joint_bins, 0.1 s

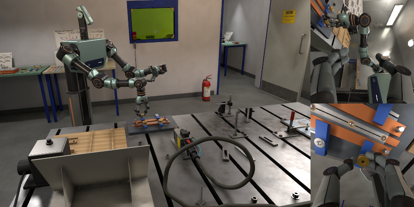R joints 46 -12 48 -9 -94 125, 635 -118 68, 0 0 -100, -45 -89 0, 19, tips 0 -18 145, 12 15 146, -12 20 147. L joints 30 19 74 107 -99 100, 547 144 295, -6 -100 -4, -7 -3 100, 64, tips 0 41 146, 12 -40 147, -12 -40 147. Torso joints 774. Base. Camera 1455 -1427 707, -45 83 -34, 88 47 -4

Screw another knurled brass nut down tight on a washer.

128 128 128 128 128 128 31 128 123 130 128 131 129 128 133 129 128 128 128 128 128 128 129 128 128 128 128 128 128 128 128 128 128 128 128 128
